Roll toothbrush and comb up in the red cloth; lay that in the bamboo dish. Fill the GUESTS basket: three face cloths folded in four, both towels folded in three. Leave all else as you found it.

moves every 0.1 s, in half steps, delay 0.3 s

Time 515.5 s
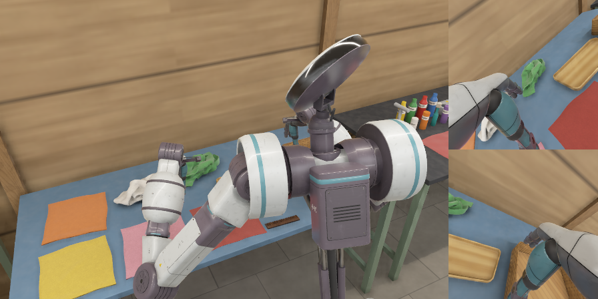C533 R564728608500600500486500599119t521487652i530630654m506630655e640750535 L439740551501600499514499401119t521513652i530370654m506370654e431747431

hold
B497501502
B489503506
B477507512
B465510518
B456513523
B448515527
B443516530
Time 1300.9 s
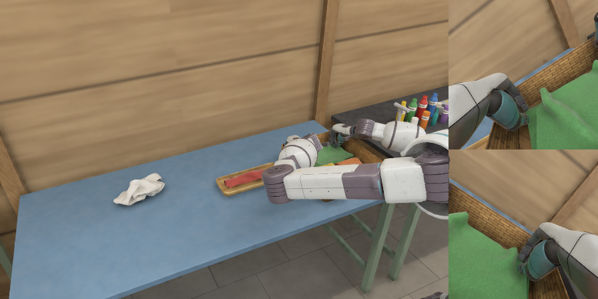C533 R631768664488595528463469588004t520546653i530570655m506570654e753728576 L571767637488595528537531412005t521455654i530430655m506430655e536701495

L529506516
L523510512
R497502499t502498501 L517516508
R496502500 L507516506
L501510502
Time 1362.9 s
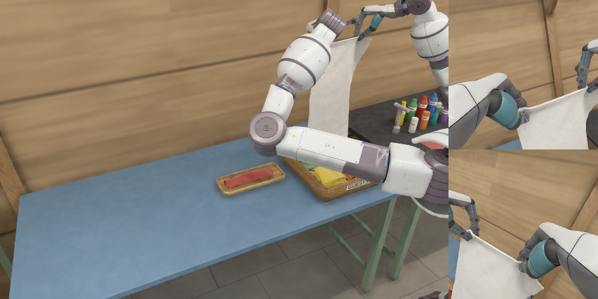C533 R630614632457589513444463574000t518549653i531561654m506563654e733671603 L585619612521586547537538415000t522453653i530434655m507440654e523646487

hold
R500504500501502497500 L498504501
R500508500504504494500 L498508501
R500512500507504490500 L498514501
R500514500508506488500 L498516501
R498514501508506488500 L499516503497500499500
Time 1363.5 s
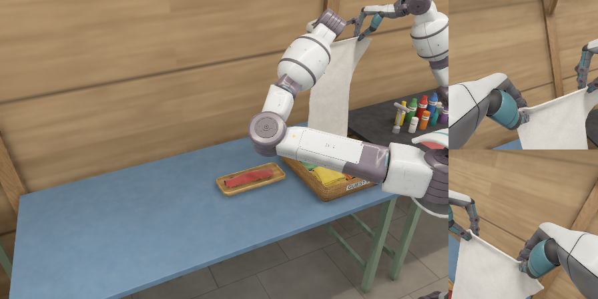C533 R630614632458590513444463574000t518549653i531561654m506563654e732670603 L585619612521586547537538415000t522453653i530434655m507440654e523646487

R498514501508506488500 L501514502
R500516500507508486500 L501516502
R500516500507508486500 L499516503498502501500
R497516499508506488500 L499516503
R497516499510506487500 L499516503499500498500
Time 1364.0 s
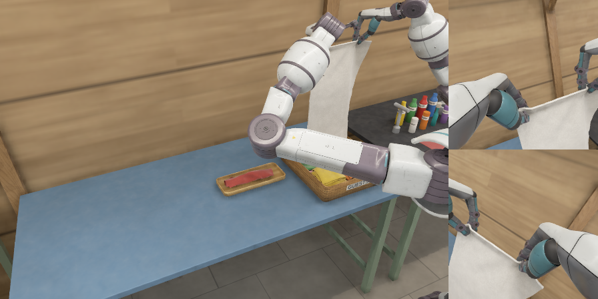C533 R630618632468592521445464575000t518549653i531561654m506563654e733668603 L585623613521586546537536415000t522453653i530434655m507440654e523648487

R498516501509508485500 L501516502499500498500
R498516501507508486500 L500514500
R498514501508506488500 L498514501
R497514499506506489500 L499512503498500501500
R500510500505504491500 L499510503
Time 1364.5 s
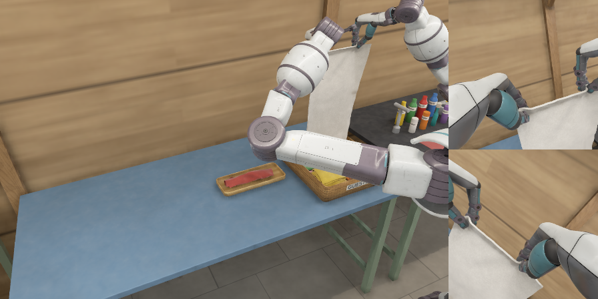C533 R630623633482594530446465576000t518549653i531561654m506563654e732665604 L586627614522587545537535414000t522453653i530434655m507440654e522650487

R500508500504502494500 L500508500
hold
hold
hold
hold
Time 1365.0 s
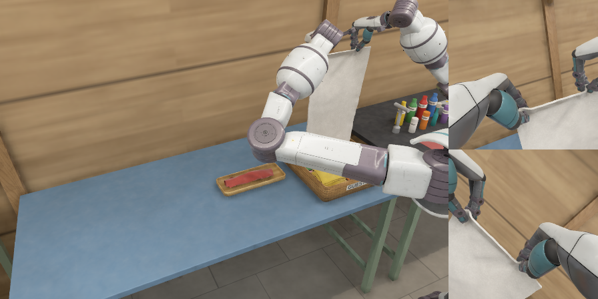C533 R630626633491593536446465577000t518549653i531561654m506563654e732663604 L586630614522587544537534414000t522453653i530435655m507440654e522651487

hold
hold
hold
hold
hold
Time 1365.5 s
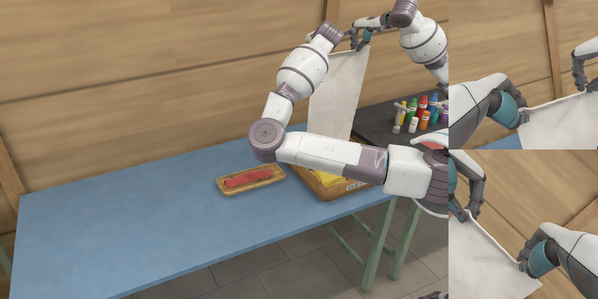C533 R630626633491593536446465577000t518549653i531561654m506563654e732663604 L586630614522587544537535414000t522453653i530435655m507440654e522652487

hold
hold
hold
hold
hold
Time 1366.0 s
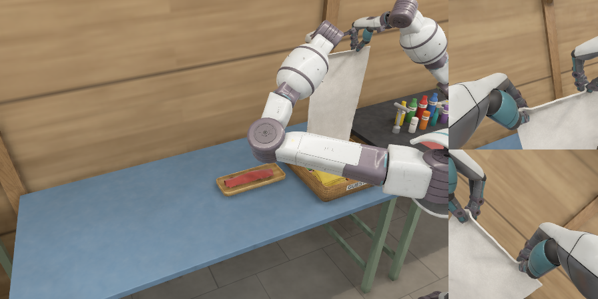C533 R630626633491593536446465577000t518549653i531561654m506563654e732663604 L586630614522587544537535414000t522453653i530435655m507440654e522652487

hold
R502506499 L499506498499500498500
R503514497 L503514497
R505522496498500501500 L504522494
R507526495496498502500 L504526494e494508487
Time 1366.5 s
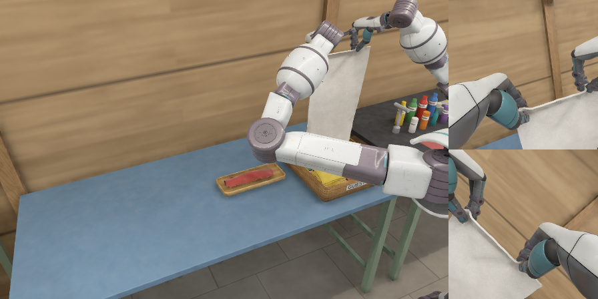C533 R630626633491593536446465577000t518549653i531561654m506563654e732663604 L586630614522587544537535414000t522453653i530435655m507440654e522652487

R507528495 L505528496e494508485
R505530496498500501500 L503530497
R501530497 L501530497
R499532498 L499532498
R500532500 L500532500
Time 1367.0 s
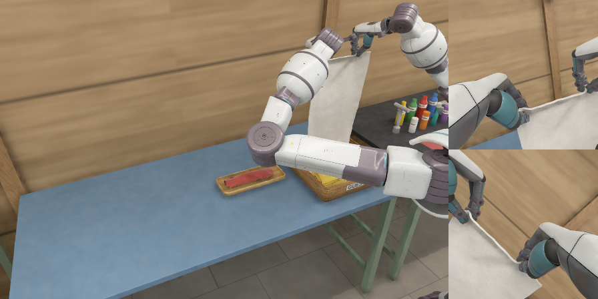C533 R631632632490593534446466577000t518549653i531561654m506563654e734668603 L587636613522587544537534414000t522453653i530435655m507440654e521654485

R501532502 L501532502
R500530504 L499530503
R497530508e514516496 L496528506
R495528513 L494528511
R493524518 L490524517
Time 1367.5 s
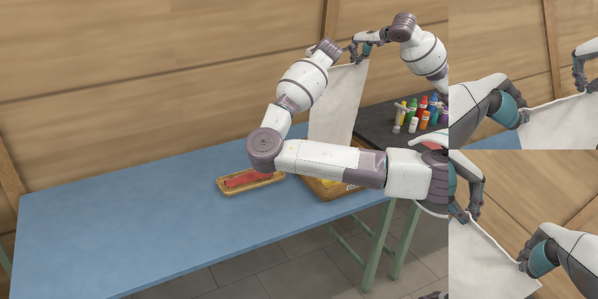C533 R631640631490594534446466577000t518549653i531561654m506563654e737674602 L587645613522587544537534414000t522453653i530435655m507440654e521658483

R492522521 L490522522
R491520524 L491520524
R491518524 L491520524
R493518523 L490520522
R492520521 L489518520
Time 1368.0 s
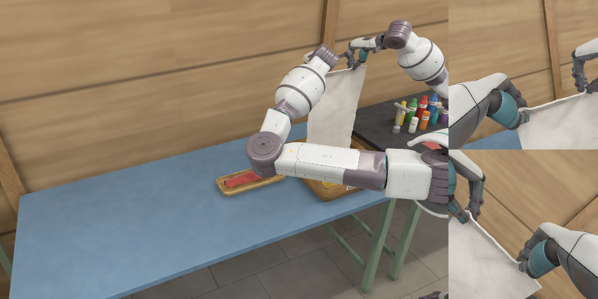C533 R630648635490594534446467577000t518549653i531561654m506563654e738678602 L585652617522587544537534413000t522453653i530435655m507440654e521662483

R492522521 L489520520e502504504
R490522522 L490522522
R490520522500500500500 L490520522499500498500
R492518521 L491518519
R493514518497498499500 L492516517
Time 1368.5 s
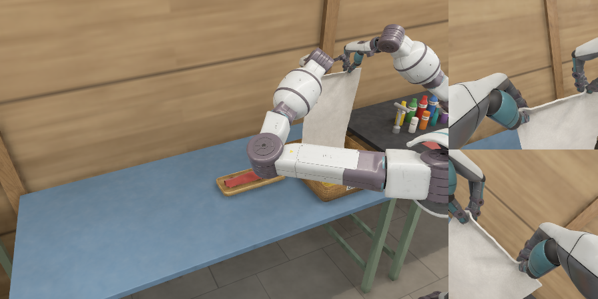C533 R627653642490594534446467577000t518549653i531561654m506563654e738681601 L583658623522587543537534413000t522453653i530435655m507440654e522664485

R495512513 L495512513498500501500
R498508510500500500500 L496508511
R500504504
hold
hold
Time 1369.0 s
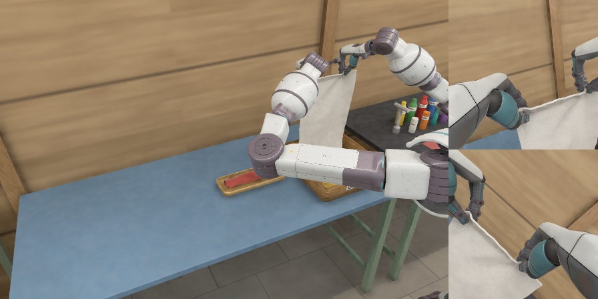C533 R625658647491594532445468578000t518549653i531561654m506563654e737683601 L581663628523588542537532413000t522453653i530435655m507440654e523666488

hold
hold
hold
hold
hold
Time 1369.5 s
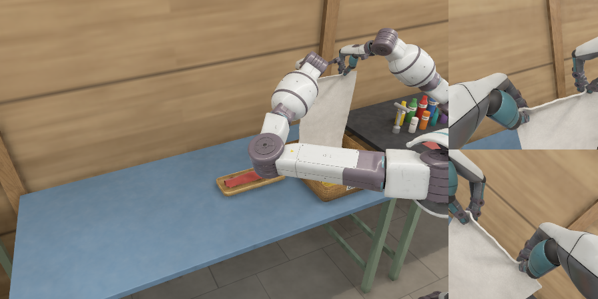C533 R625658647490594532446468578000t518549653i531561654m506563654e737684600 L581663629523588542537532413000t522453653i530435655m507440654e523666488

hold
hold
hold
hold
hold
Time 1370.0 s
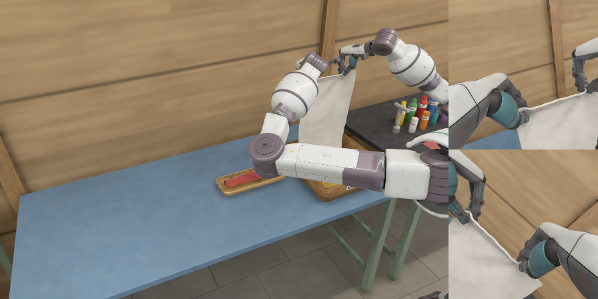C533 R625658647490594532446468578000t518549653i531561654m506563654e737684601 L581663629523588542537532413000t522453653i530435655m507440654e523666488

hold
hold
hold
hold
hold
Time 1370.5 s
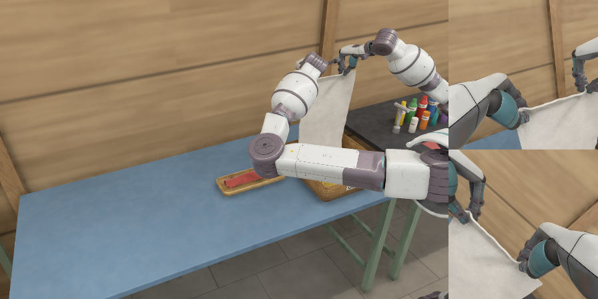C533 R625658647490594532446468578000t518549653i531561654m506563654e737684601 L581663629523588542537532413000t522453653i530434655m507440654e523666488

hold
R498504505 L497504503
R495508513 L496508506
R492514517499498498500 L494514511499498498500
R491516519499496498500 L493516514
R490518522 L493518514500498500500
